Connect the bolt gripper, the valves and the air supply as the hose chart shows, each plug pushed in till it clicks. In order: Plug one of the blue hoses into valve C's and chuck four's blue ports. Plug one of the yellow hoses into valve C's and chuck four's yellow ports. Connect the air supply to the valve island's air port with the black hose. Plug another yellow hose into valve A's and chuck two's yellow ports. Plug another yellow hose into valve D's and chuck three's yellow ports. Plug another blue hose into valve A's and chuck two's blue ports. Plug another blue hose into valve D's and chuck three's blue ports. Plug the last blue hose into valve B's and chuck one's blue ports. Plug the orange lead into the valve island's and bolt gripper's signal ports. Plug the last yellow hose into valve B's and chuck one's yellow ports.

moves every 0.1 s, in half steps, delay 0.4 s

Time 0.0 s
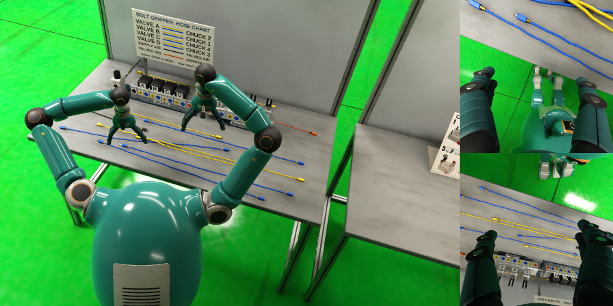C547 R492743507501600500400501495126t500425646i512574647m488574647e546719470 L411790527501600500600499504126t500575645i512426647m488426647e342743500

hold
B503502496
B511508487
B522515474
B532521462
B540526452
B546529446
B548530444
B546530446
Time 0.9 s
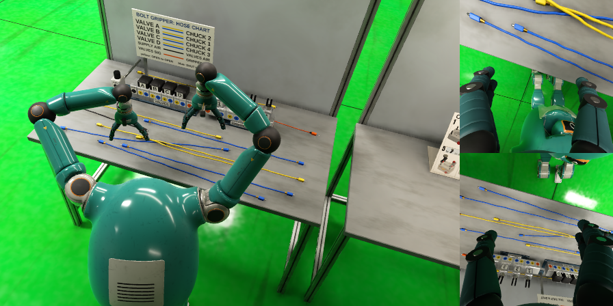C547 R491743511501600500400501502126t500425646i512574647m488574647e543719471 L413789537501600501600499497126t500575645i512426647m488426647e342743516

B541527451
B534522459
B526517469
B515510481
hold
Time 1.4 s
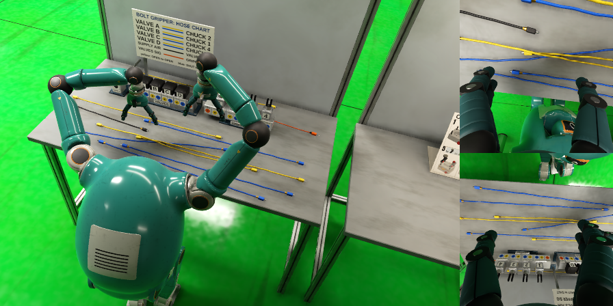C547 R492743525501600500402501520126t500425646i512574647m488574647e537719475 L419790565501600500598499479126t500575645i512426647m488426647e345743551

hold
hold
hold
hold
hold
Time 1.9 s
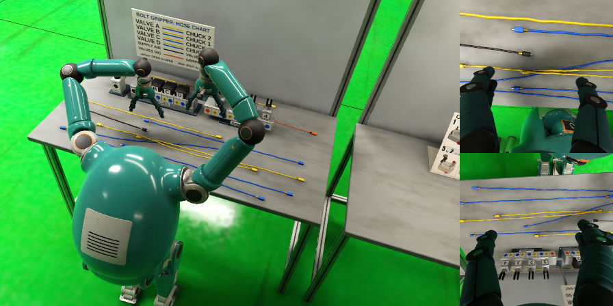C547 R493743529501600500404501528126t500425646i512574647m488574647e533719477 L424790575501600500596499472126t500575645i512426647m488426647e350743572

hold
hold
hold
R499502502501500502500
R499504504499498504500
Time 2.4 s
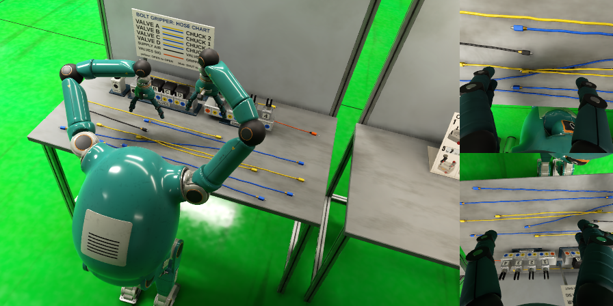C547 R493743529501600500404501528126t500425646i512574647m488574647e533719477 L424790575501600500596499472126t500575645i512426647m488426647e350743572

R499508504500496506500
R498510509500496508500e503502495
R496512509501496510500e502500493
R495514512500496513500e507502494
R496516516501494516500e509506495
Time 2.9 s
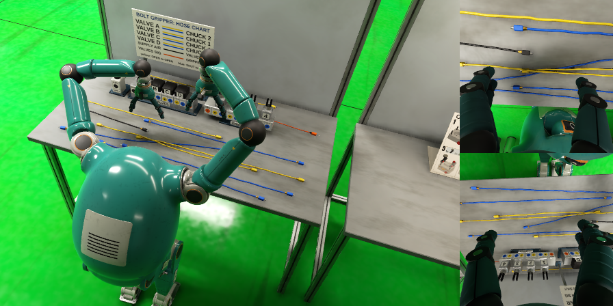C547 R493744530499600499404499527126t500425646i512574647m488574647e534719478 L424790575501600500596499472126t500575645i512426647m488426647e350743572

R497518518501494518500e511508495
R495520520502494520500e512508492
R494520523504494522500e512508492
R495522524505496526500e516510491
R498522528506496527500e518512491
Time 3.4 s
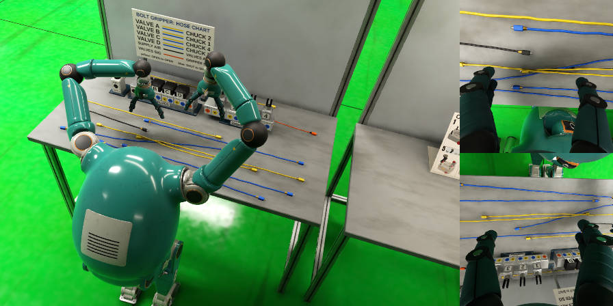C547 R492748533487599499403487522126t500425646i512574647m488574647e535720476 L424790575501600500596499472126t500575645i512426647m488426647e350743572

R499522532508496529500e518512491
R499524534511498530500e518514489
R502524537513502532500e519516488
R506522542514504533500e520518490
R512522547516506535500e520518490
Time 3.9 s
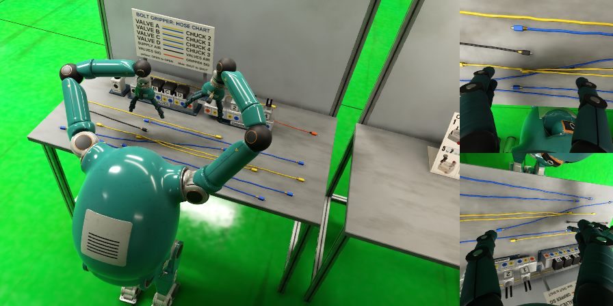C547 R490753540465594501408465517126t500425646i512574647m488574647e539722475 L424789575501600500596499472126t500575645i512426647m488426647e350743572

R519524551518510534500e521518488
R526526553522514531500e523520487
R533528557524518531500e525524486
R544532558523524529500e523526487
R557538560522528527500e523526487
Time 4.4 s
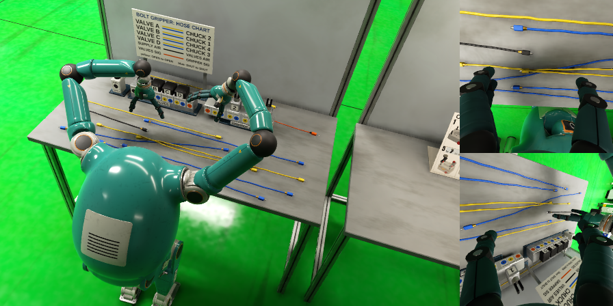C547 R491760553436575515426434513126t500425646i512574647m488574647e545727472 L424789575501600500596499472126t500575645i512426647m488426647e350743572

R570542561523532522500e523526487
R589542564529536514500e523526487
R609536560534536503500e519524486
R622524554536532489500e514518490
R628510546539528478500e510512491
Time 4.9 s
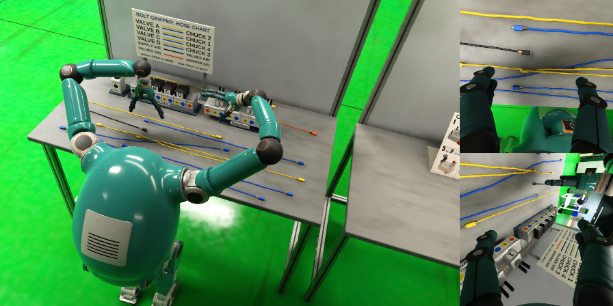C547 R503769569426551544448415510126t500425646i512574647m488574647e551734469 L424789575501600500596499472126t500575645i512426647m488426647e350743572

R632500537539526470500e506508492
R633496528536526465500e506508492
R633496520532526459500e506508492
R629496514529526456500e507508494
R621498508527526457500e507510494
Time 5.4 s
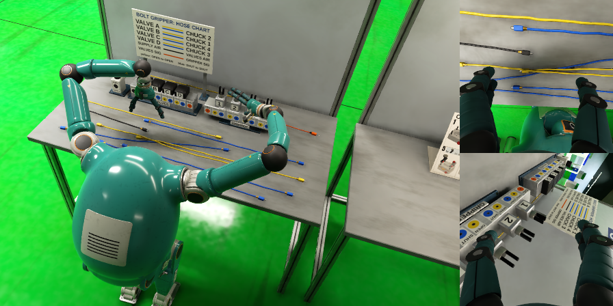C547 R532774583444536575444417497126t500425646i512574647m488574647e555738467 L424789575501600500596499472126t500575645i512426647m488426647e350743572

R606500507523528458500e508514493
R592506507517528460500e510518493
R575514507510528464500e511520495
R560528505503528468500e513522496
R544540502495526470500e513522496
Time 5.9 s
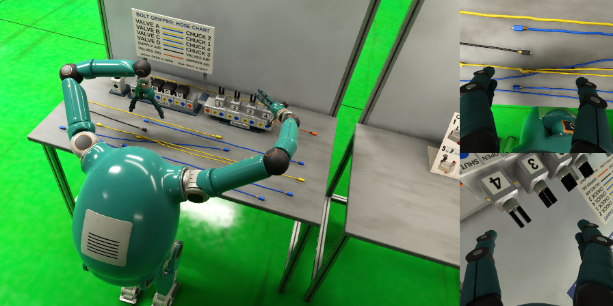C547 R567773589475526593417445494126t500425646i512574647m488574647e556741465 L424790575501600500596499472126t500575645i512426647m488426647e350743572

R534552496488524472500e513524496
R527564492478522475500e514526498
R521568486471520479500e514528498
R521560479466522489500e514528498
R528530475470528503500e512524497
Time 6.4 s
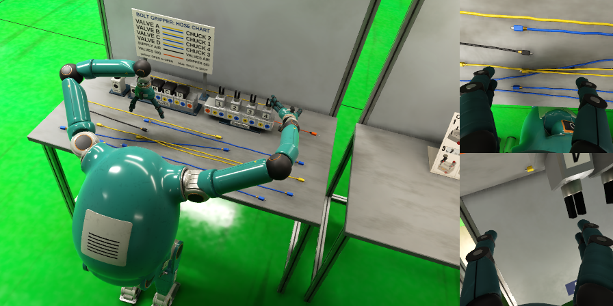C547 R584780590507525597404474513126t500425646i512574647m488574647e559746464 L424789575501600500596499472126t500575645i512426647m488426647e350743572

R543502469478538517500e510520497
R558470464491550528500i500491504e505514496
R556432463506554534500e503508497
R545426456509554539500i500498501e503506497
R535432450510554541500e504508499
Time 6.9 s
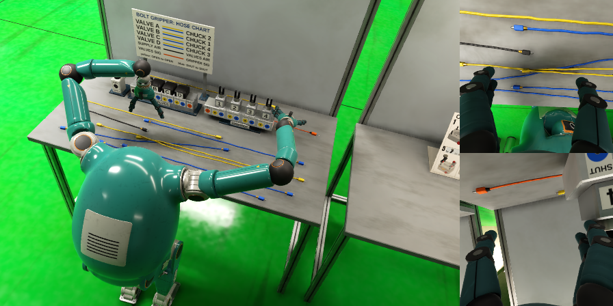C547 R593792584532548582411486543126t500425646i512579645m488574647e563754463 L424790575501600500596499472126t500575645i512426647m488426647e350743572

R526442447508552543500e504508501
R517452445508548543500e505508503
R513464446506544542500e504508505
R516488447501538539500e507512510
R522516454492532538500
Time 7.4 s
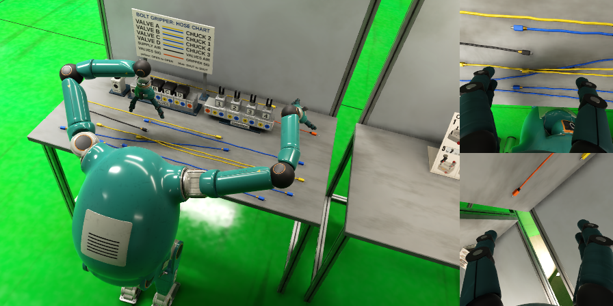C547 R605776574548558566447459574126t500425646i512573647m488574647e564755462 L424790575501600500596499472126t500575645i512426647m488426647e350743572

R527540463486526537500
R528562469481520535500
R524566476479514529500e506514534
R517560480479510527500e504510536
R510550485480508525500e503508539
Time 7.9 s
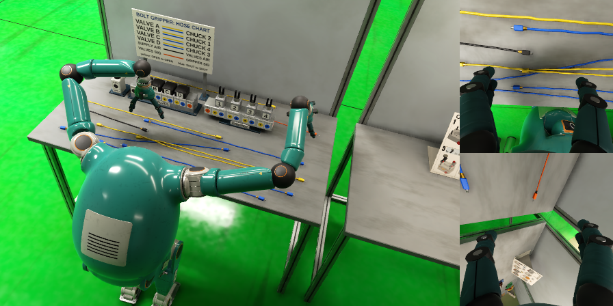C547 R610773560544575549494448585126t500425646i512573647m488574647e565758464 L424789575501600500596499472126t500575645i512426647m488426647e350743572

R504546484480506523500e503508539
R500538485481504520500e500502535
R498530486483504520500e497498534
R495520489484504517500e497498534
R495514489486504515500e496496530
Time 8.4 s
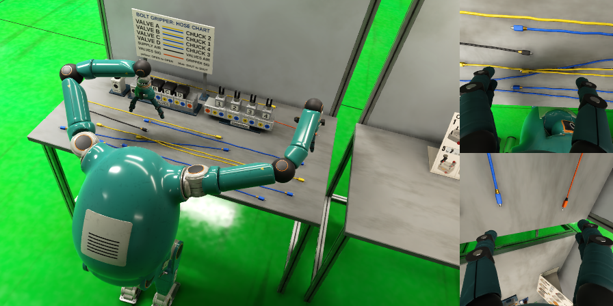C547 R614789554526592528516467593126t500425646i512573647m488574647e567761474 L424790575501600500596499472126t500575645i512426647m488426647e350743572

R495512489487504512500e495492524
R493506490489502512500
R493500490491502511500
R493500492490502509500
R494498493492502507500e495490518
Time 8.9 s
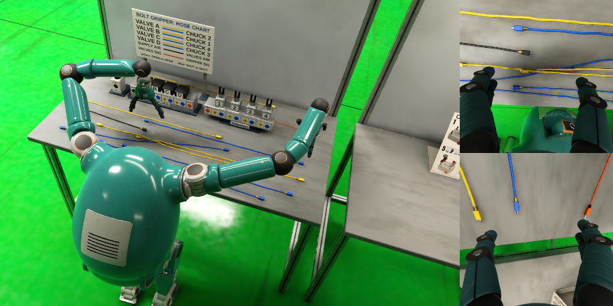C547 R613795550512598513523485596126t500425646i512573647m488574647e566761483 L424790575501600500596499472126t500575645i512426647m488426647e350743572

R494496493493502506500e496488516
R494494493493502506500e494490514
R496496495495502506500
R497496497497500503500
R497496497497500503500
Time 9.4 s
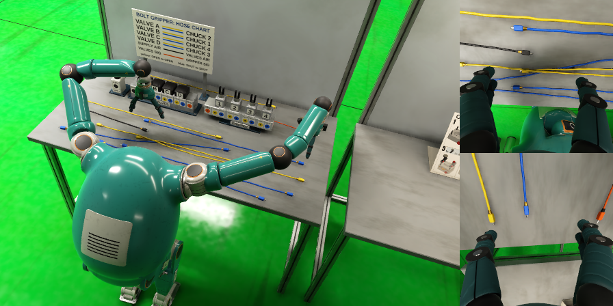C547 R611795548504600504526495597126t500425646i512573647m488574647e565760488 L424789575501600500596499472126t500575645i512426647m488426647e350743572

hold
hold
R499500498
hold
hold
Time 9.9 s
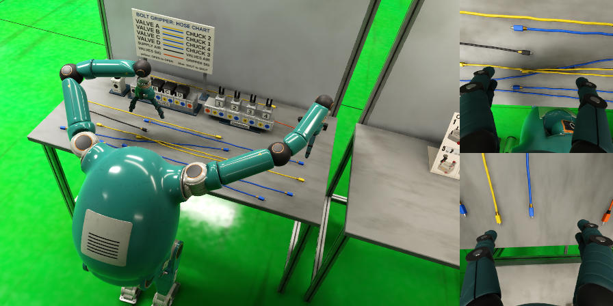C547 R610794546500600500527500596126t500425646i512573647m488574647e564758491 L424790575501600500596499472126t500575645i512426647m488426647e350743572

hold
Rt500508500i500493500m500493500 L501500496494496495500t500492500i500508500m500508500
R500502500t500512500i500489500m500488500 L502500491491492490500t500488500i500512500m500512500
R500504500t500511500i500490500m500489500 L502498487485486486500t500489500i500511500m500511500
R501504498t500509499i500490499m500490499 L503498482482484482500t500491500i500511500m500511500
R501504498498500499500t500507499i500490499m500489499 L505494482480482481500t500493500i500511500m500511500
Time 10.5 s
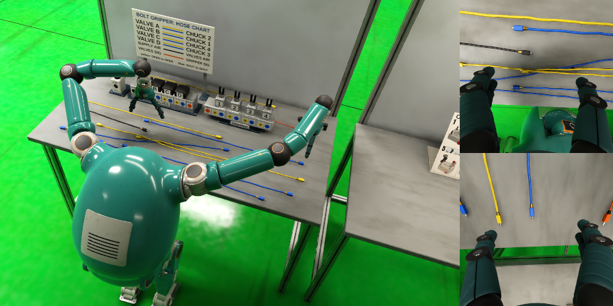C547 R610794546500600500527500596126t500425646i512573647m488573647e564758491 L424790575501600500596499472126t500575646i512426647m488426647e349744572

R499504498t500506500i500490500m500489500 L507492481477480480500t500494500i500511500m500511500
R500506500t500506500i500489500m500488500 L510488483477478480500t500494500i500511500m500511500
Rt500507500i500488500m500487500 L512486484477480480500t500494500i500511500m500511500
R501504498t500508500i500489500m500488500 L514482485477480478500t500493500i500511500m500511500
R499504498t500508500i500488500m500488500 L515480487477478478500t500492500i500511500m500511500
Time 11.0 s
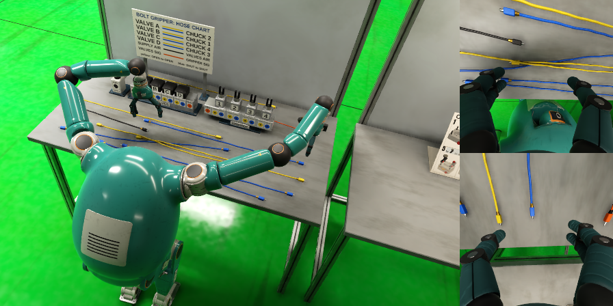C547 R610795546500600499527501596099t500441645i512557647m488556647e564758491 L425789571515598488597483485099t500559646i512444647m488444647e344746571

R500504500498500501500t500508500i500488500m500488500 L515478487477478480500t500491500i500512500m500512500
R500504500t500508500i500488500m500488500 L516474489477480480500t500491500i500512500m500512500
R500504500t500509500i500488500m500488500 L515472494477480480500t500491500i500512500m500512500
R501504498t500511500i500488500m500488500 L515470496477478480500t500491500i500513500m500513500
Rt500512500i500489500m500495500 L516468497477478480500t500489500i500506500m500506500e474502483
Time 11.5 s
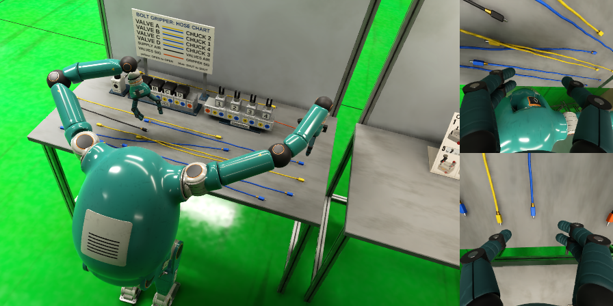C547 R610796545500600499527501596072t500451646i512541647m488539647e564759490 L429784567538589473593463510073t500550646i512460647m488460647e336750568

R500504500t500512500i500494500m500495500 L516468499477478480500t500488499i500506499m500506499
R500504500t500512500i500496500m500497500 L515466502477478480500t500487499i500504499m500504499
R500504500t500503499i500496499m500497499 L514464504477478480500t500496499i500502499m500502499
R500502500t500514495i500487496m500487496 L512460507477480480500t500491498i500509498m500509498
R500502500t500504500i500499500m500499500 L513460509475480480500t500497500i500501500m500501500
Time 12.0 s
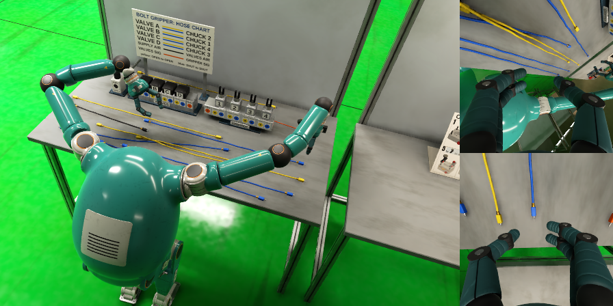C547 R610797545500600498527502596037t500468646i512522647m488522647e564759490 L434775565562571466578451539040t500534646i512477647m488477647e328752564

R500502500t500513497i500492498m500492498 L512460513475478480500t500496501i500500501m500500501
R500502500t500498502i500506502m500505502 L513460515476478482500t500497500i500501500m500501500
R500502500 L509460516476480482500t500484494i500512496m500512496
Rt500495502 L509460518476480482500t500499500i500499500m500499500
R501502502 L506458521476478482500
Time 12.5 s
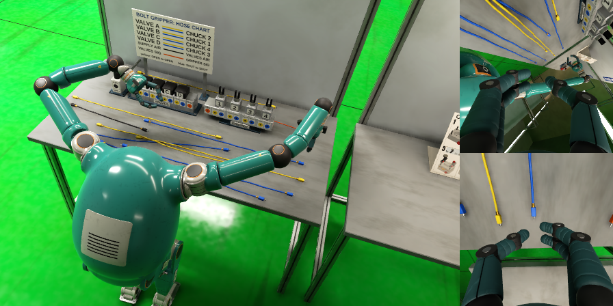C547 R610798545500600498527502596015t500481643i512513645m488514645e565759490 L438766566578553466561449561021t500522644i512484645m488484645e324754561

R501504502 L505458524474478483500
Rm500501500 L505460526474480481500
L504462528474480483500
L500462529474480483500
R500502500502500499500 L501462531474480483500
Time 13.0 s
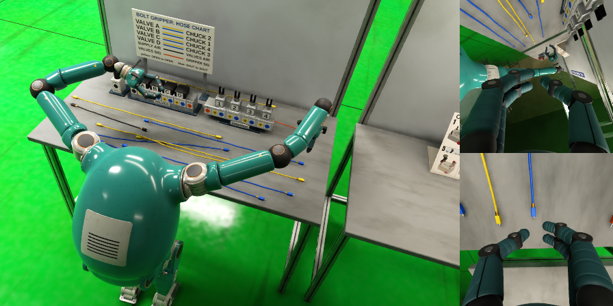C547 R610799545500600498527502596021t500480645i512518647m488518647e565760490 L441753572592529475536458583018t500518645i512483646m488483646e320756558

R499502502 L499466534472480483500
L497466534472480483500
L496468537473480485500
R501500502 L496470537473480485500
R501502502502500499500 L497472538473482485500
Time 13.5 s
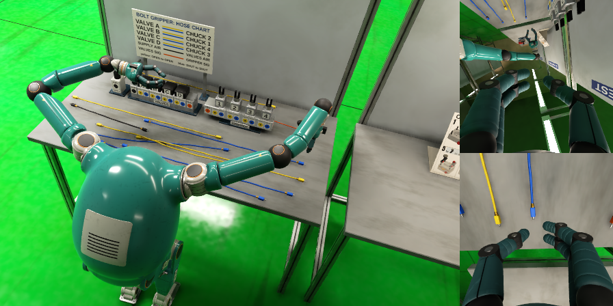C547 R610799545500600498527501596022t500480645i512518647m488519647e565760490 L442743579599511487516474595021t500520645i512482646m488482646e318757556

R501502502 L494476537471482486500
R501500502 L494480535473484487500
L496484528480486489500
L497492518488492495500
L499498504
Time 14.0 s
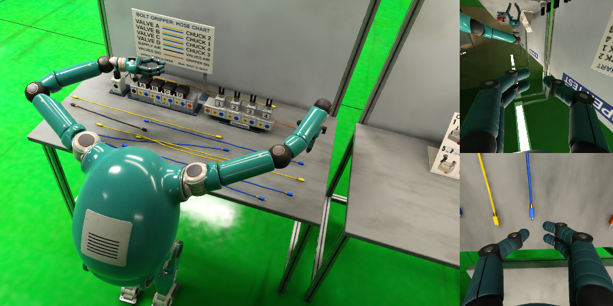C547 R610799546501600499527501596022t500480645i512518647m488519647e565760489 L441734589600495504496498600021t500520645i512482646m488482646e317757555

hold
hold
R500502500 L495490518500490494500
R500504500 L490480538499478488500
R500504500 L484474553498472486500
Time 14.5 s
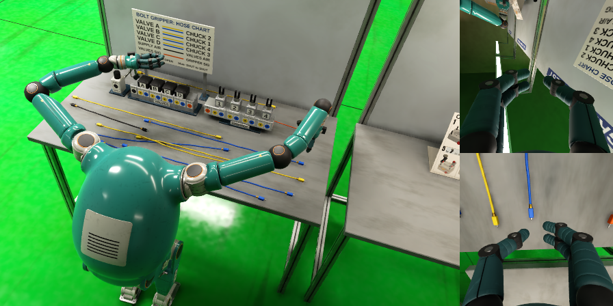C547 R610799546501600500527500596022t500480645i512518647m488519647e565760489 L439731596598489515487514598021t500520645i512482646m488482646e317756555

R500504500 L478470559499468484500
R500504500 L472470560497468482500
R500504500 L472474554492470481500
R500504500 L474482545482476480500
L478492538474484481500
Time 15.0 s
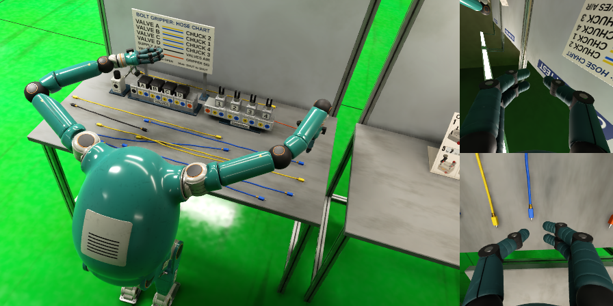C547 R610800546501600500527500596022t500480645i512518647m488519647e565760489 L437726604593481530473516595021t500520645i512481646m488481646e317756555

R500502500 L479500535470488482500
R500502500 L479504535470488482500
R500504500 L479508535468488482500
L481514535468488482500
R500502500 L480518533468488482500
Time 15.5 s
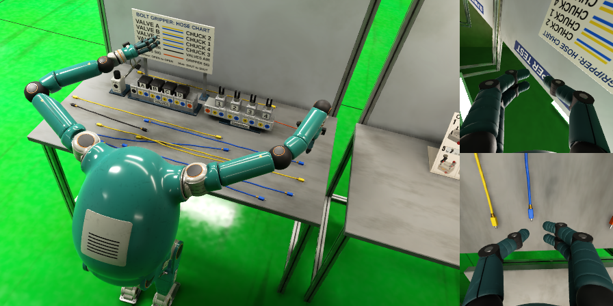C547 R610801546501600500527500596022t500480645i512518647m488519647e565760489 L429721618580473553458536583021t500520645i512481646m488481646e317756555

R500502500 L480522533466488485500
R500504500 L482526532467486487500
L484530530467486487500
R500502500 L486536529465488487500
R500502500 L485538527466488489500
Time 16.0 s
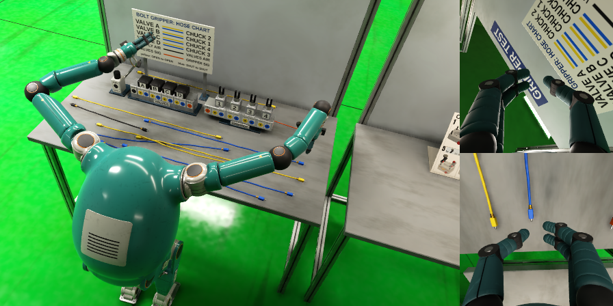C547 R610802546501600500527500596022t500480645i512518647m488519647e565761489 L423725627569478568458565563021t500520645i512481646m488481646e317756555

R500504500 L486542525466488489500
L487546520464486492500
R500502500 L490550517464486492500
R500502500 L492552515465488494500
R500504500 L493556512463488494500
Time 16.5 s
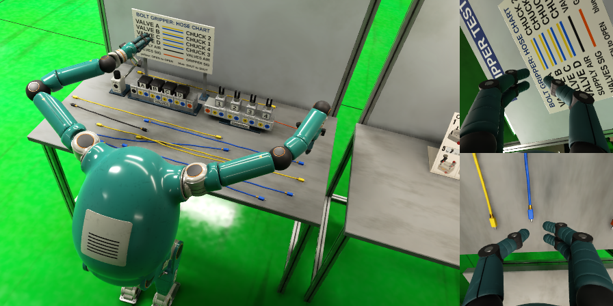C547 R610803546501600500527500596022t500480645i512518647m488519647e565761488 L418734635559494581461586535021t500520645i512481646m488481646e318755556

L495556510463488496500
R500502500 L497558505463488496500
R500502500 L498560501464488498500
R498504501 L499562496465490500500
L500562492463490500500
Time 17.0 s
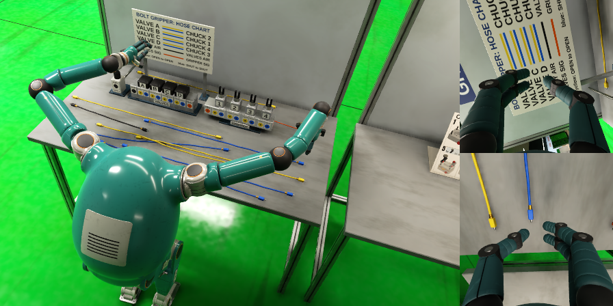C547 R610803546501600500527500596022t500480645i512518647m488519647e565761488 L416749640549518585466594500021t500520645i512481646m488481646e320755558

R500502500502500501500 L502562487463490500500
R500502500 L504562484463490502500
R500504500500500500500 L505562480462490505500
L505560476462490507500
R500504500 L504558472462490507500
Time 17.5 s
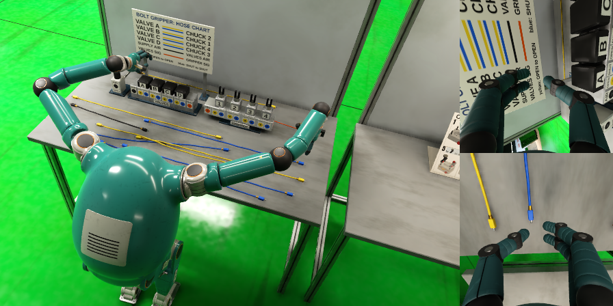C547 R610804546501600500527500596022t500480645i512518647m488519647e566761488 L415766638541545579470589465021t500520645i512481646m488481646e324755561

L505558467463492509500e521496515
R499502498 L506556463463492509500e523494514
R500502500 L507552460464492511500e525494516
R500504500 L506548457464494513500
L506546455465494514500
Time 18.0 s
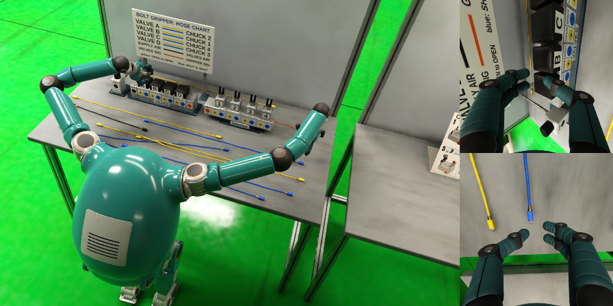C547 R610805546500600500527500596022t500480645i512518647m488519647e566761487 L416785631531574560471567432021t500520645i512481646m488481646e330755566

L505542453465494514500
R500502500 L506538450465496514500
R500504500 L506534448465496516500
L504530449466496518500
R499502498 L504524451470496519500
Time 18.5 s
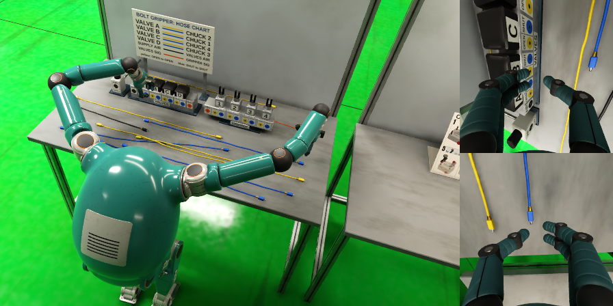C547 R610806546500600500527500596022t500480645i512518647m488519647e566762487 L418798618519592534470538413021t500520645i512481646m488481646e337754571

R499502498 L502518458475496516500
R500502500 L503510468481498512500e525492507
L502506479486500508500e518494505
L503504489493500506500
hold
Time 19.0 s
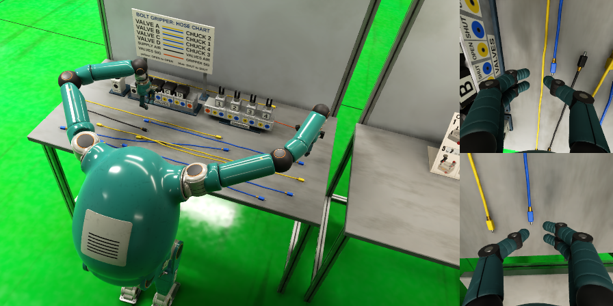C547 R610806546500600500527500596022t500480645i512518647m488519647e566762487 L419805605505600508470509405021t500520645i512481646m488481646e345754575

L500500500500500500500
hold
hold
hold
R491518496499502496500 L496522493501500504500
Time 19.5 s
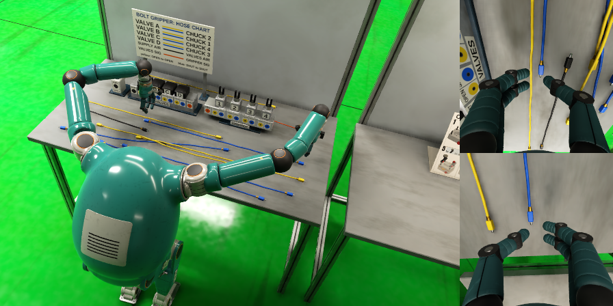C547 R610807546500600500527500596022t500480645i512518647m488519647e566762487 L419807601499600500470500405021t500520645i512481646m488481646e349754576

R481538493498502492500 L492544488502498508500
R477550492498502492500 L492558486504498507500
R479552494498502492500 L494560487504500507500
R488548495 L495554491
R496538499 L499542496
R500526500 L498530501
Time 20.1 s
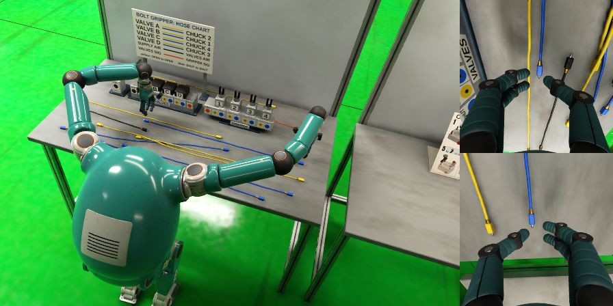C547 R608811545503600499527500596022t500480645i512518647m488519647e567762483 L418811600497600501471500404021t500520645i512481646m488481646e349755577

R500516500 L500518500
L500516500i500499501
R501504502
Lt500498500i500501500m500501500
Lt500494498i500504499m500505498
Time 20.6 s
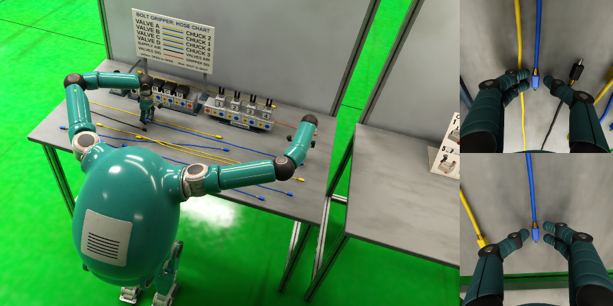C547 R605822544506600499528500596022t500480645i512518647m488519647e567764478 L417823598494600503471501404021t500520645i512482646m488481646e348760578

Lt500490496i500507498m500508497
Lt500490497m500507498
hold
R501498502i500501500 Lt500502502i500499502m500499501
Lt500504502i500498502m500498501
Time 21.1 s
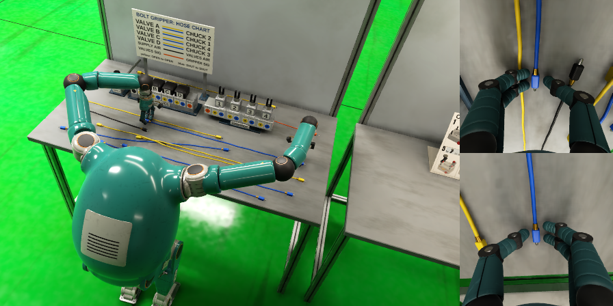C547 R605823544506600499528500596022t500480645i512518647m488519647e567764478 L417823598494600503471501404020t500519644i512482645m488483646e348760578

R501500502 Lt500505502i500497502m500497501
hold
Lt500505502i500496502
Lt500505502
R501504502 Lm500498501
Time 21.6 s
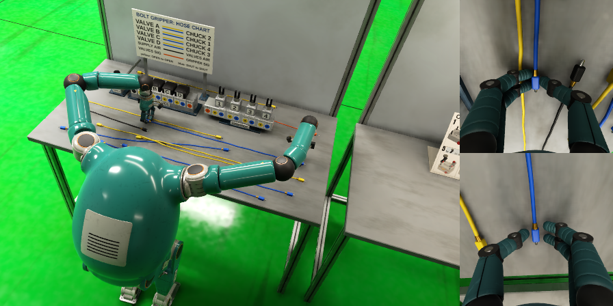C547 R605823544506600499528500596022t500480645i512519647m488519647e567764478 L417823598494600503471501404010t500513643i512486644m488486645e348760578

hold
R500504500 Lt500505502i500496502m500497501
hold
Lm500498501
Lm500498501
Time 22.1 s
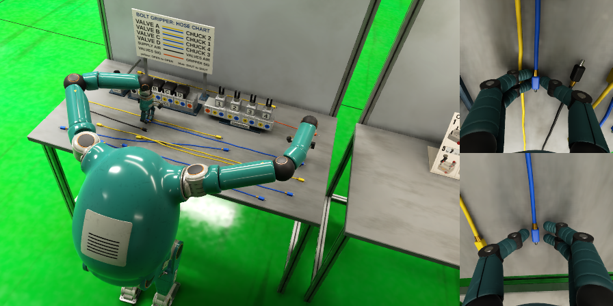C547 R605823545506600499528499596022t500480645i512519647m488519647e567764479 L417823598494600503471501404012t500514643i512485644m488485645e348760578

Rt500504500i500495500m500495500 Lt500501501i500500501m500501500
R500502500 L498508499t500494498i500505499m500507498
Rt500504500m500495500 L498506499t500487495i500511497m500512496
Rt500504500i500495500m500495500 Lt500485494i500512497m500512496
R500502500t500504500i500496500m500495500 Lt500486494i500512497m500511496
Rt500504500i500496500m500495500 Lt500486494m500512496
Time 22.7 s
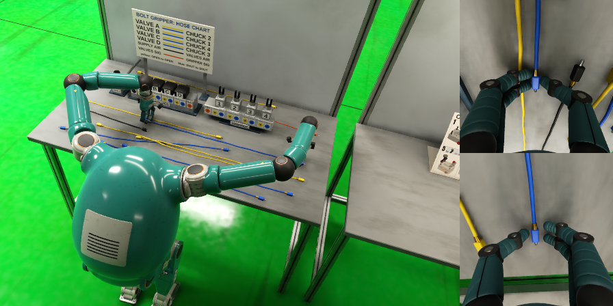C547 R605823545506600499528499596021t500480645i512519646m488518647e567764478 L417823598494600503471501404012t500514643i512485644m488485645e348760578

Rt500499500i500496500m500500499 Li500513496
Ri500495500 Lt500485493
Rt500505498i500498499m500495498
Rt500514495i500493497m500489497
Rt500521490i500488494m500484494
